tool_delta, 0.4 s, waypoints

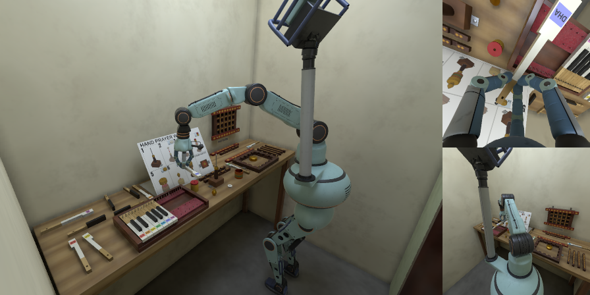R -180 475 945, -3 100 -1, -73 -3 -68, 5, tips 0 -15 146, 5 7 143, -5 6 144. Base. Camera 649, 0 37 93, 100 -1 0

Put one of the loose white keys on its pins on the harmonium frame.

R525529572509505489515t500525485i477483479m525482477
